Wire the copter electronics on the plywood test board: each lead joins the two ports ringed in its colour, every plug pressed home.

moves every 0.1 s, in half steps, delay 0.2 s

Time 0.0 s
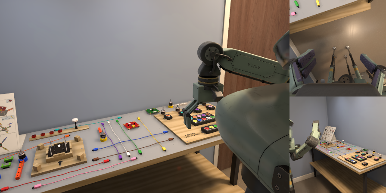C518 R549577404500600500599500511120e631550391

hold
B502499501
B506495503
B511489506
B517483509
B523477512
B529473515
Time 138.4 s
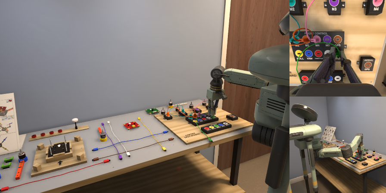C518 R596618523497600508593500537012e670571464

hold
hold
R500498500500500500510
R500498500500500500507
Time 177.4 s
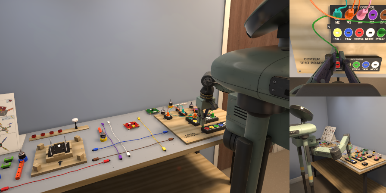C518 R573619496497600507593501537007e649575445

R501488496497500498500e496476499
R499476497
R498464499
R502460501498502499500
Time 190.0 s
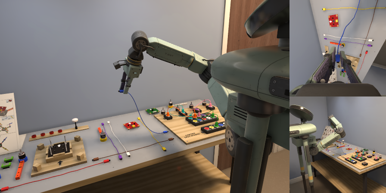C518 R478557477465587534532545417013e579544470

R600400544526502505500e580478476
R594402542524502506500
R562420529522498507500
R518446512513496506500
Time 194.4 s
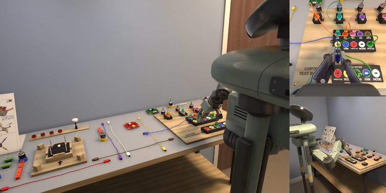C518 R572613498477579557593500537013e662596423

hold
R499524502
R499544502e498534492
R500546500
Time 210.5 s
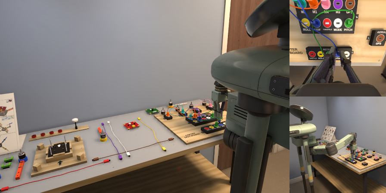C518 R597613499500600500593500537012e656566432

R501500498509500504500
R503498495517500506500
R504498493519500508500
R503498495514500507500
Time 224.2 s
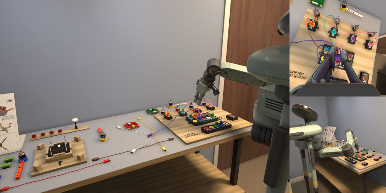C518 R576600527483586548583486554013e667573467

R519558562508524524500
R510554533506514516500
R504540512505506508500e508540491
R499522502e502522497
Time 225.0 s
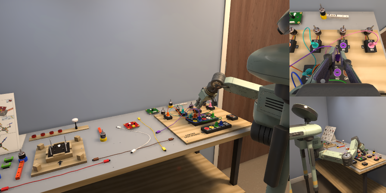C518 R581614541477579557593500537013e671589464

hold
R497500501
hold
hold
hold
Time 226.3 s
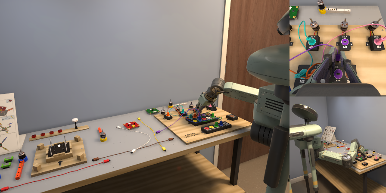C518 R581620540477579557593500537013e672592463

R505490489470500488500e473460530
R505498492449500479500
R501504496434500473500
R499504497432500472500
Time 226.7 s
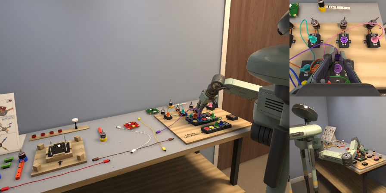C518 R582618538482587545593500537013e667585468

R498504499445500478500
R498502499462500485500e438472536
R500500500484500492500e472474513
R500498500495500497493
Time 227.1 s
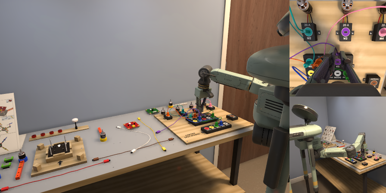C518 R582619537498600504593500537013e651576479

R502488501500500500494e499482497
R499478502500500500494
R500474500
R502480494
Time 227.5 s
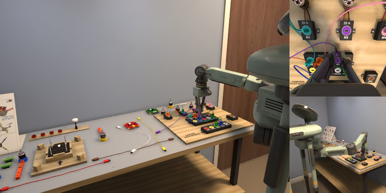C518 R582617537500600500593500538012e649571480

R506486487
R509494482
R507498486
R503500492
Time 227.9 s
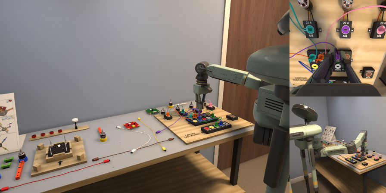C518 R582613536500600500593500538012e651570478

hold
R501500498
hold
hold
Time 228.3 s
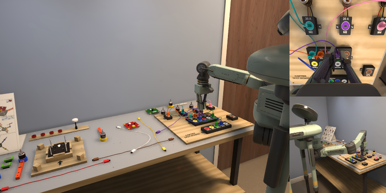C518 R583613534500600500593500538012e651570478

hold
R502500497508500503500
R503500495513500506500
R504498493513500506500
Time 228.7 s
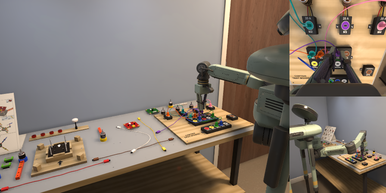C518 R583613534500600501593500538012e652570477

R502498494509500504500
hold
R501500498502500501500
hold
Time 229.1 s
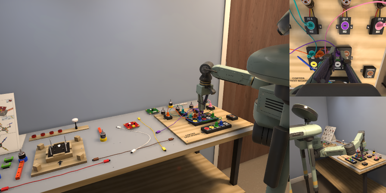C518 R584613533497600509593500538012e657571475

hold
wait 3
R505502489
R509506479
R506508483
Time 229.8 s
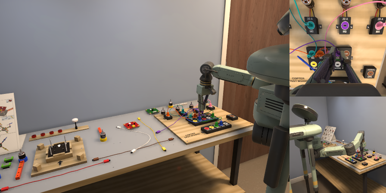C518 R584613533496600509593500538012e658571474

R502506497
R499508504
R497508505
R498512503
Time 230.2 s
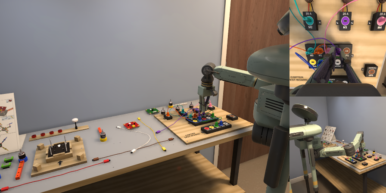C518 R585614530496600509593500538012e659572473

R499518502
R500524500
R500526500
R502524501
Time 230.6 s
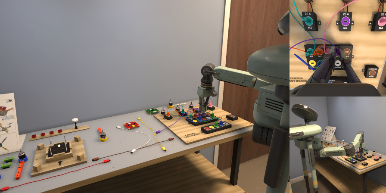C518 R585615530496600509593500537012e659572473

hold
hold
R499510502
R499504502
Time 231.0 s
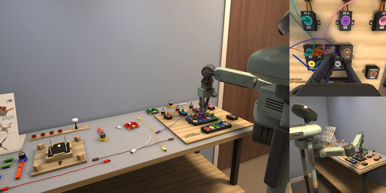C518 R585616530496599509593500537012e659573473

R500500500500500500500
hold
R500498500
hold
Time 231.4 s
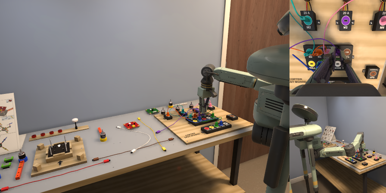C518 R585616530496600509593500537012e659572473

hold
R500498500500500500510
R500498500500500500507
hold
hold
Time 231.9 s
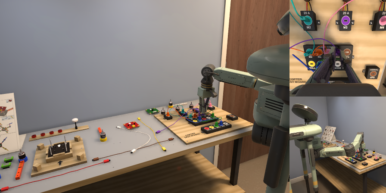C518 R585616530496600509593500537014e659572473

hold
hold
R500484500
R498466499
R494438498500504500500
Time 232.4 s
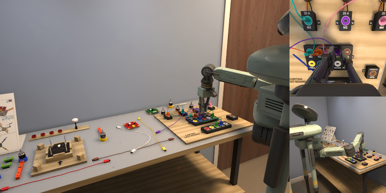C518 R585615530496600509593500537019e659572473

R484420492500510500500
R457428479497526501500
R426448464496544499500
R396474451494560501500
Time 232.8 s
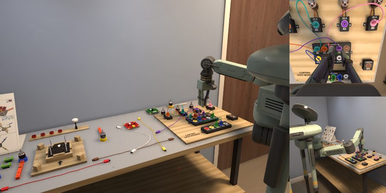C518 R581601528497600509596501529019e655564474

R379488440494572501500
R372500436493576500500
R375506440494574498500
R384522443494570501500
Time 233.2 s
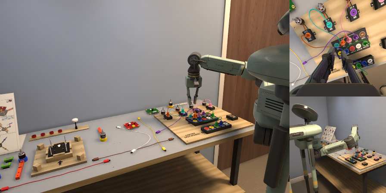C518 R558597517500600506598501483019e639556480

R394538447496566502500
R406554453498558503500
R411564457498554503500
R416568460498550503500
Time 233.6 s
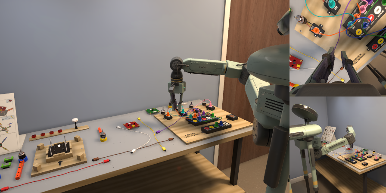C518 R535604506502600502580500440019e622553484

R423564464497546505500
R444546473498534503500
R469526485501520503500
R486512493501510503500
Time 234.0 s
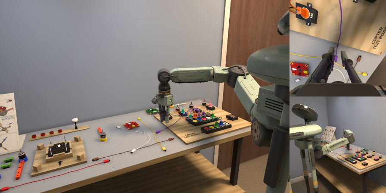C518 R520617498501600500558499418019e609557487

R491508496499506502500
hold
R498502499
hold
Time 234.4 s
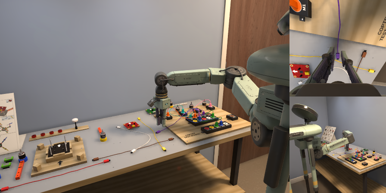C518 R518619497500600500553500415019e607557487

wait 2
R492518495
R485536490500498500500
R485544490
R491534496
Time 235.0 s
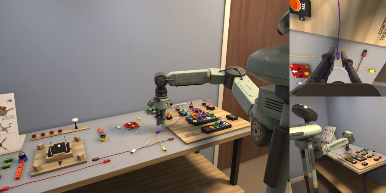C518 R517621496500600500553500415019e606559488

R497522498
R498512499
R500506500
hold
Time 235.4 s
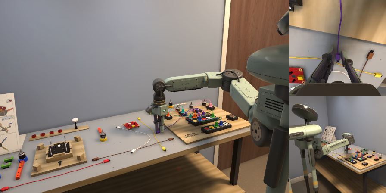C518 R515628495500600500554500416019e605562488

hold
R500500500500500500491
hold
hold
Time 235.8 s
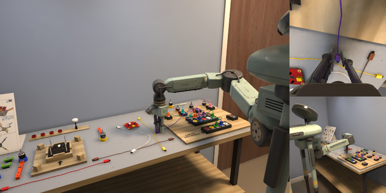C518 R515628496500600500554500416019e605562489

hold
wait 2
R500482500
R502462501500498500500
R512434510504492498500
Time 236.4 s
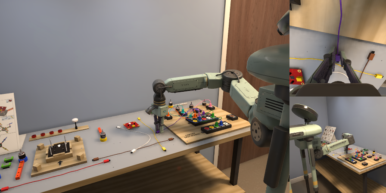C518 R515628495500600500554500416013e605561488

R530418520508482495500
R560408539515464491500
R587416557521446485500
R609426571524436482500e578484486
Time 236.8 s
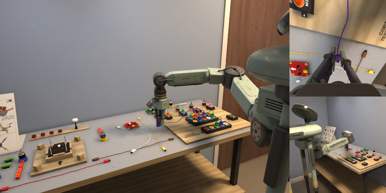C518 R519614498502600504561502421013e609553486

R619438578525430480500e594498485
R625462584529430485500
R628482586532430492500
R630498587534430496500
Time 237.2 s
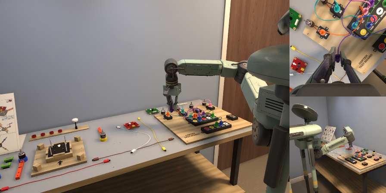C518 R541599513507597523590504457013e629551482

R628508586534432496500
R621518581535436494500
R611528575534444496500e619560427
R594546561527456496500e592560436
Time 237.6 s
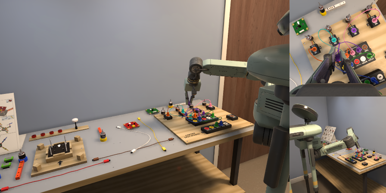C518 R570600533490587548599505511013e659560470

R572562547518470498500e565562452
R544558528512482500500
R528544519506490502500
R513522509
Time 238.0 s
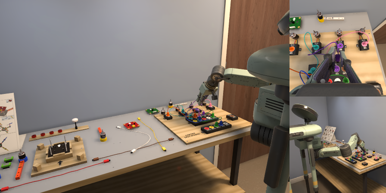C518 R585609542479580556594500534013e674572459

R503506502500498500500
R500500500
hold
hold
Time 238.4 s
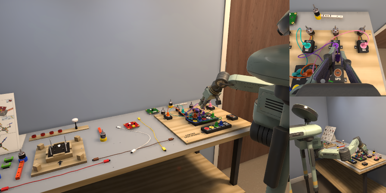C518 R588613544477579557593500538013e676575458

hold
R499524502
R499548502
R500548500
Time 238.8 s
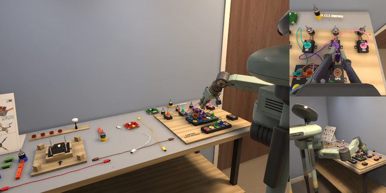C518 R588613544477579557593500538013e676575458

R501528498
R502506494
R504492491
R506484487497500498500
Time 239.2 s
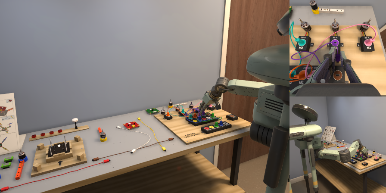C518 R588621544477579557593500537013e676578458

R506482487491500496500
R504488491470500488500
R503496492448500478500
R501500496434500473500
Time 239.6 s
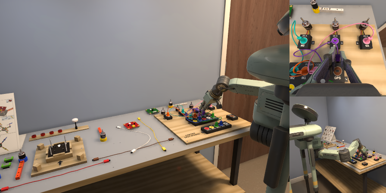C518 R589619542478582553593500537013e675574459

R499504497432502472500
R498504499445500478500
R498502499465500484500
R501500498484500492500
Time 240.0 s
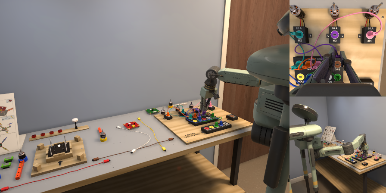C518 R589619541495599512593500537013e656565474

R501498498495500497493
R500488500498500499494
R499476502500500500494
R499466504
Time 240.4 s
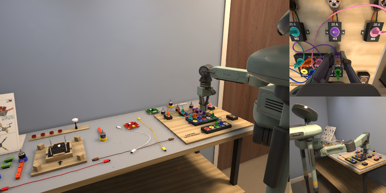C518 R589619541500600500593500538013e652565477

R498462506
R491454518
R481454533
R467470557
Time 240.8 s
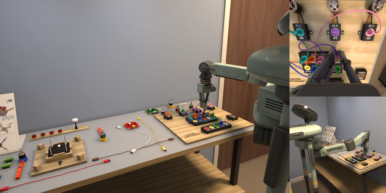C518 R589612542500600500593500538012e649561477

R461494570
R467512557
R481518533
R493514514
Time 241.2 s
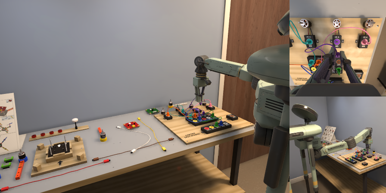C518 R582607554500600499593501538012e634561484

R497508508
hold
R499504502
R500502500
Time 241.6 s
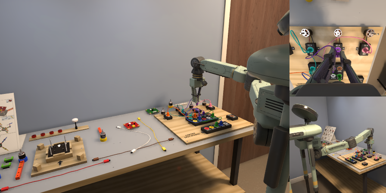C518 R580609557500600500593500538012e633562484

hold
hold
hold
R502510494504500501500
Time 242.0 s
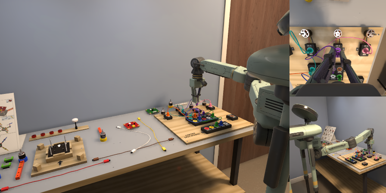C518 R580609557500600500593500538012e633562485

R505522489508500503500
R505524492
R501520498
R497514501
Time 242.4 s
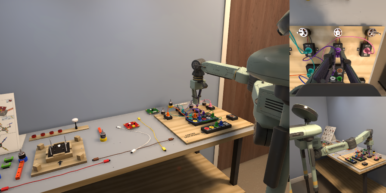C518 R581613555499600504593500537012e638564483

R498510503
R499506504
R498508503
R499512502
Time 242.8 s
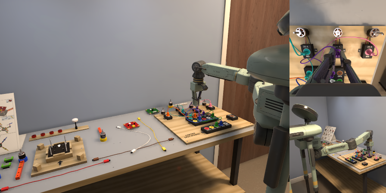C518 R581615556499600503593500538012e637565484

R500516500
R500522500
R500526500
hold
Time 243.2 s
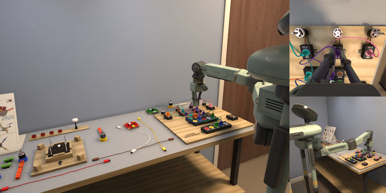C518 R581616556499600504593500538012e638565484

R500524500
hold
hold
hold
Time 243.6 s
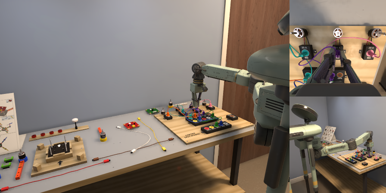C518 R581617556499600504593500538012e638566484

R500520500
R500522500
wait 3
R500512500
R500504500
R500500500
R500498500
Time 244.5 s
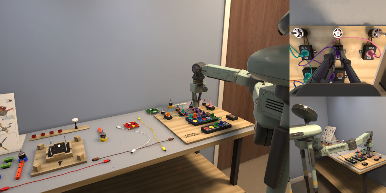C518 R581617556499600504593500538012e638566484

hold
hold
R500498500500500500510
R500498500500500500507
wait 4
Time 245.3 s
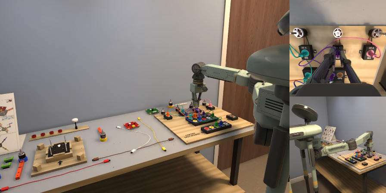C518 R581617556499600503593500538013e638566484

hold
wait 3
R500484500
R498462499
R494432494500502500500
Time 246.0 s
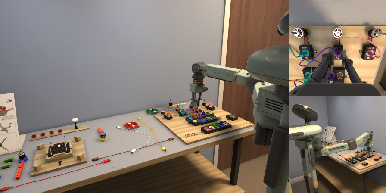C518 R581616556499600503593500538019e638565484

R487414487500504500500
R464424464500512500500
R439450436500520500500
R414476413500526500500
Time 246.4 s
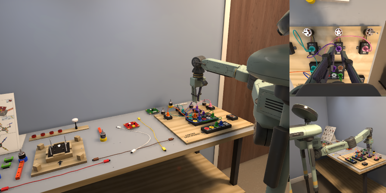C518 R577601552499600503594500534019e635558482

R404490399497532501500
R398496393497534501500
R393498390497534501500
R395498391497532501500
